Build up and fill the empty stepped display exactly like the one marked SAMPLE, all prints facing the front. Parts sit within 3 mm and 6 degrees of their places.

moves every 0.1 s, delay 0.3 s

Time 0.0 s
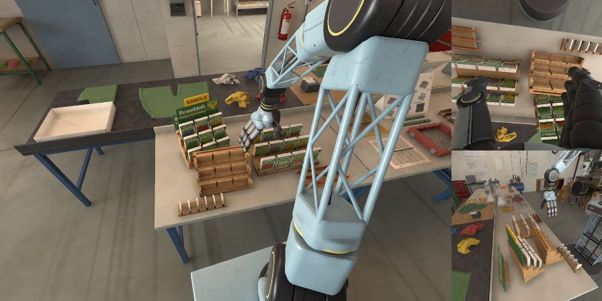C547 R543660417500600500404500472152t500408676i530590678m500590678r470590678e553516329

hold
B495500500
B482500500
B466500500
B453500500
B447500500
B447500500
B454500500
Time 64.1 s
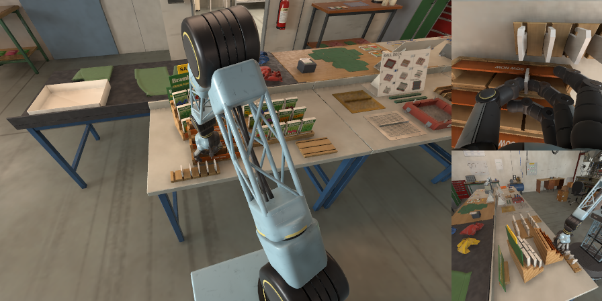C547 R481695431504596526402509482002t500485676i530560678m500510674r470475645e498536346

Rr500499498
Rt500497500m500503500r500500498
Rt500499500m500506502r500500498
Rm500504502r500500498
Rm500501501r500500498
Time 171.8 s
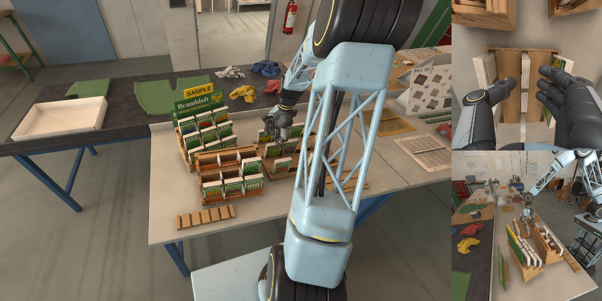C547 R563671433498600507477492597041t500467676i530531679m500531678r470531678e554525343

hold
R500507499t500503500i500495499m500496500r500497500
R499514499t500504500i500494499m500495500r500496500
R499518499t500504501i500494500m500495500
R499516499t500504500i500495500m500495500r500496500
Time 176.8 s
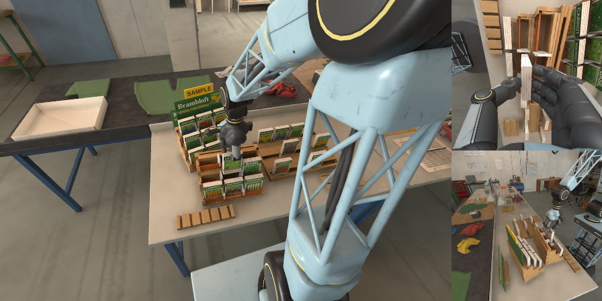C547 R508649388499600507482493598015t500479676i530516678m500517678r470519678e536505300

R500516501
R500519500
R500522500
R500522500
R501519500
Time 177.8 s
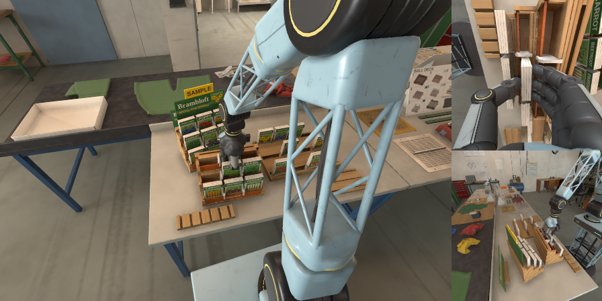C547 R507665388499600506484494599015t500479676i530516678m500517678r470519678e533509312

hold
Rt500505499i500497499m500496499r500498500
Rt500501500i500499500m500499500r500499500
Rt500499500i500501500m500501500r500501500
hold
Rt500499500i500501500m500501500r500501500
Ri500501500m500501500r500502500
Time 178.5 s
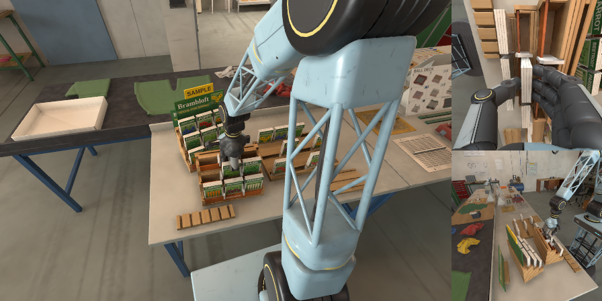C547 R507666388499600506484494599017t500478676i530517678m500518678r470520678e533509313

Rt500495500i500505500m500505500r500505500
Rt500491499i500510500m500509500r500509500
Rt500490499i500512499m500511499r500510500
Rt500493500i500509500m500508500
Ri500505500
hold
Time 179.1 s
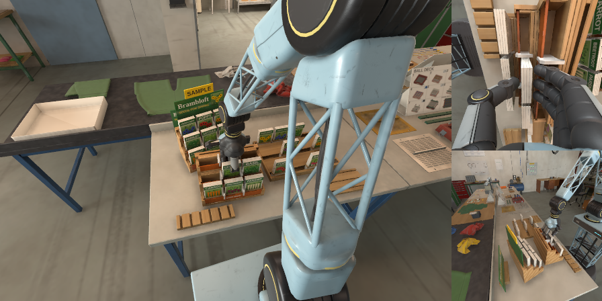C547 R507666388499600506484494599033t500470676i530526678m500527678r470528678e533509313

R500493500
R500480500
R507470506
R518468515r500499500
R530477526
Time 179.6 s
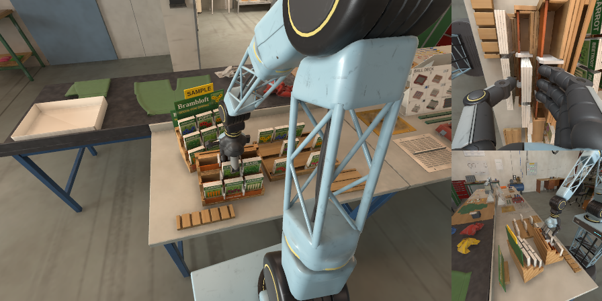C547 R507664388499600506484494599041t500467676i530531678m500531678r470532678e534509312

R537490533500499500500
R542502537
R543508538500499500500e515509530
R542509537
R542508536501499500500
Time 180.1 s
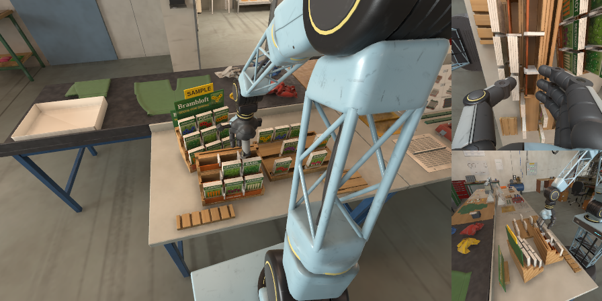C547 R522653401499600506483494598041t500467676i530531678m500531678r470531678e539508311

R542508536
R542509536501499500500
R542509536
R542509536501499500500
R542508537
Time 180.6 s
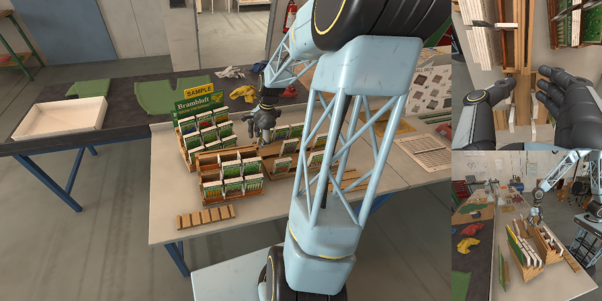C547 R544658419498600506481494598041t500467676i530531678m500531678r470531678e547515327

R542509537
R541509537501499499500
R541509536
R541508536502499500500
R542508537502499500500
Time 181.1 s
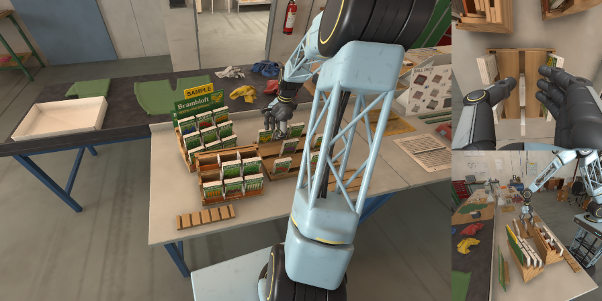C547 R566662438498600506480494598041t500467676i530531678m500531678r470531678e557524342

R542508537
R541509537501499500500
R541510535
R540511534
R533512529
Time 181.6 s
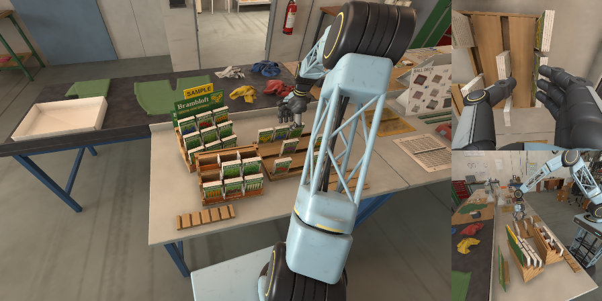C547 R585666455498600507478493597041t500467676i530531678m500531678r470531678e566534353

R523513521501499499500
R513511512
hold
R501501501
R500499499501500500500
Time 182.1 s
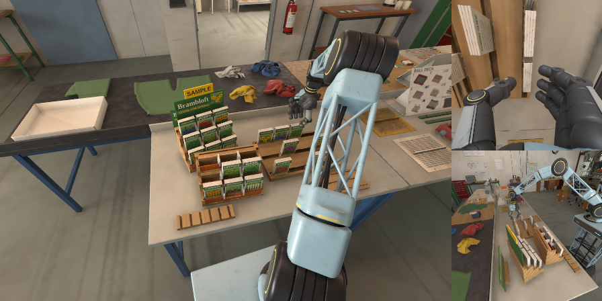C547 R602673470498600507477493597041t500467676i530531678m500531678r470531678e576551365

hold
hold
R499507500t500504500i500496500m500496500r500497500
R499513501t500505500i500495500m500494500r500495500
R499517501t500505500i500495500
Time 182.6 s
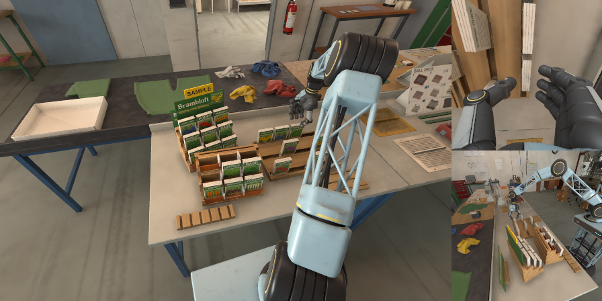C547 R602673470498600508477492597041t500467676i530531678m500531678r470531678e576551365

R499516500t500505500i500495500m500494500r500495500
R499516499t500505500i500495500m500494500r500495500
R500515500t500505500i500495500m500494500r500495500
R501510500t500505500i500495500m500494500r500495500
Rt500505500i500495500m500494500r500495500
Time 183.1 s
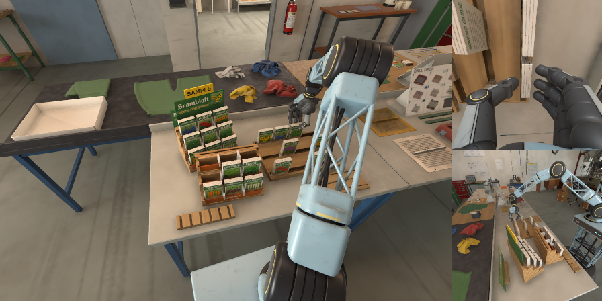C547 R602680470498600508477492597026t500474676i530524678m500523678r470524678e577554368

Rt500505500i500495500m500494500r500495500
Rt500500499i500495500m500499499r500495500
Ri500498500m500500499r500499500
Rt500506498i500499499m500496498
R500499500t500510497i500498499m500494499r500498499
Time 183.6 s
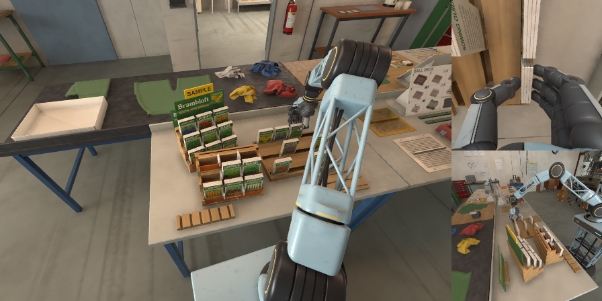C547 R602683470498600508477492597018t500477676i530517679m500517679r470518678e577555368

R500496500t500513496i500496498m500493498r500496498
R500485500t500511497
R499472500i500495498m500492497
R499457500
R500448500
R500442500
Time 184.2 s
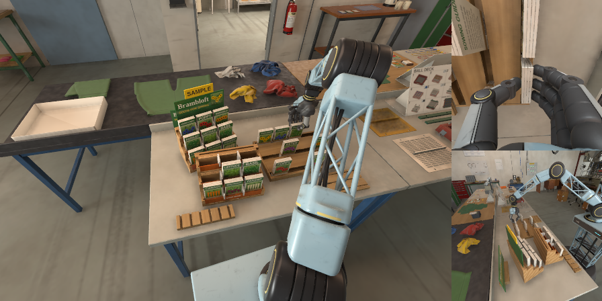C547 R602679470498600508477492597015t500479676i530517678m500517678r470518678e576553366

R499442499
R492444495
R484449489
R472458480e486471473
R463470472
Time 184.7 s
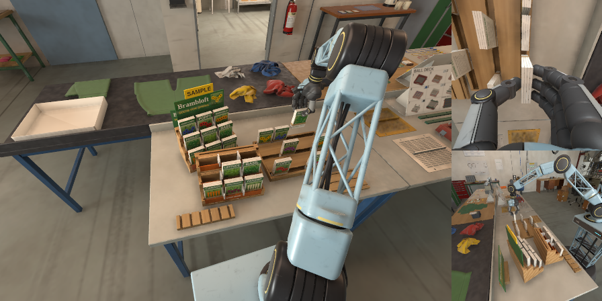C547 R602655470498600509477491597015t500479676i530517678m500517678r470518678e574544360

R457482467
R455489466500501500500
R453494465
R454494465
R454494465
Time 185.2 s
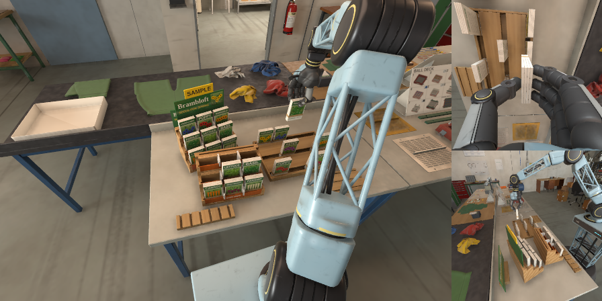C547 R587636459498600509477491597015t500479676i530517678m500517678r470518678e566529346

R454493466
R454493465499501501500
R453493465
R454494465
R454494466499500500500
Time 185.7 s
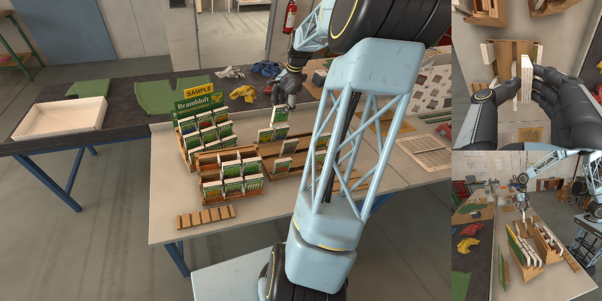C547 R564633441499600509478490597015t500479676i530517678m500517678r470518678e554517330

R454494465
R454493465
R454493465
R454494466499501501500
R454494466
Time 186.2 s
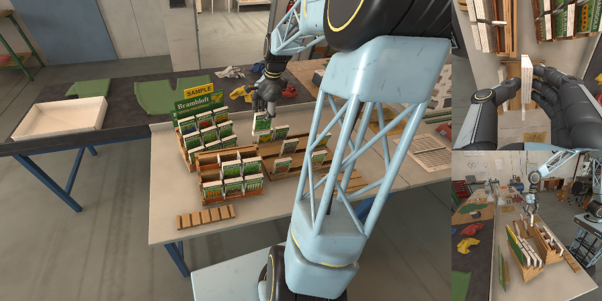C547 R537629422499600509479491597015t500479676i530517678m500517678r470518678e544508311

R454494466
R454494465499500500500
R454494465
R454495465
R455497466
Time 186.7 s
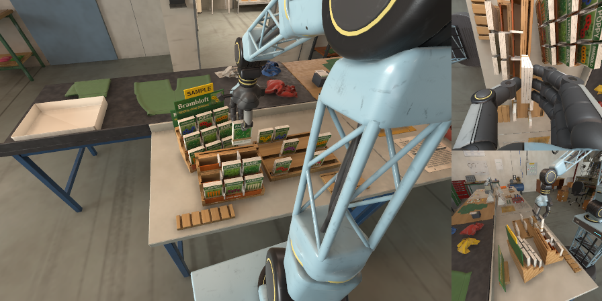C547 R513626404498600509480491598015t500479676i530517678m500517678r470518678e538505297

R459506470499501501500
R466516475
R476526482
R486532488
R493535494
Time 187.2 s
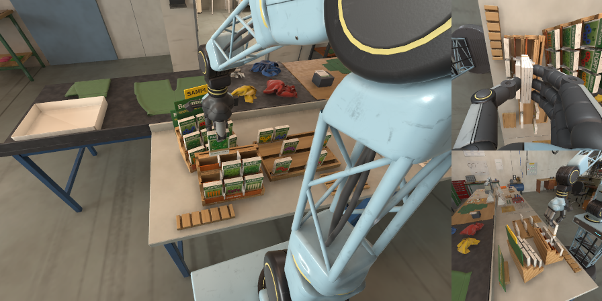C547 R491627387498600508481491598015t500479676i530517678m500517678r470518678e535503290

R497536497
R499532499500500500500
R500527499
R500516500
hold
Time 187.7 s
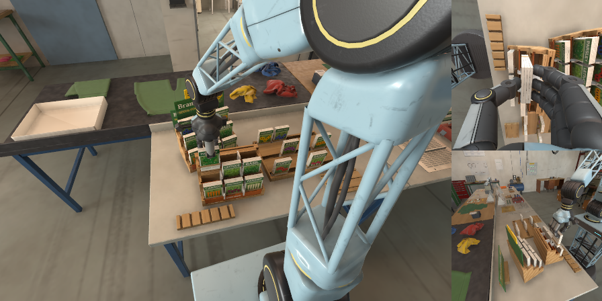C547 R485644383498600507481492598015t500479676i530517678m500517678r470518678e533505299

hold
hold
R500503500500499500500
R499506499499499500500
R499509499
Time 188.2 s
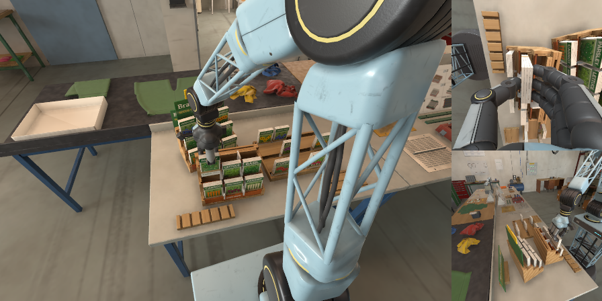C547 R485649383498600508481492598015t500479676i530517678m500517678r470518678e532506302

R500511500
R502513501
R502515501e501504514
R501519501
R501522500
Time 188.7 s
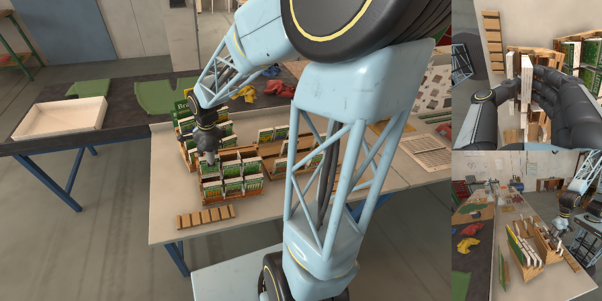C547 R485653383498600507480493598015t500479676i530517678m500517678r470518678e531507306

R500522500
R500520499
R500514500
R500508500
hold
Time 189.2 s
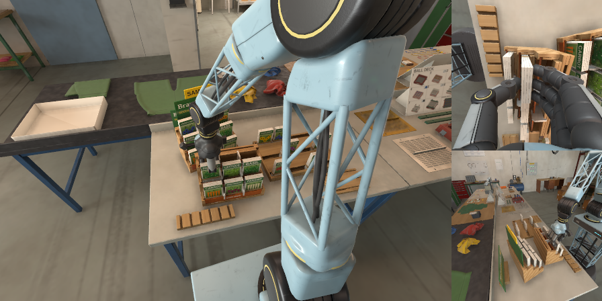C547 R485663383498600507480493598015t500479676i530517678m500517678r470518678e531509313

hold
R500502500t500505499i500498500m500496499r500498500
Rt500499500i500499500m500499500r500500501
Ri500501500m500501500r500501500
hold
Rt500500499i500501500m500501500r500501500
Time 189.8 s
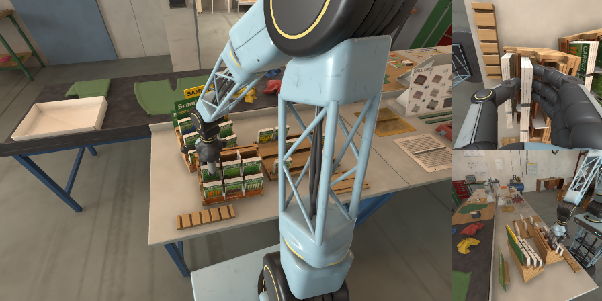C547 R485666383498600507480493598015t500479676i530517678m500517678r470518678e530510316

Rt500499500i500502500m500501500r500502500
Rt500495500i500505500m500505500r500505500
Rt500491500i500509500m500510500r500508500
Rt500490500i500511500m500511500r500510500
Rt500494500
hold
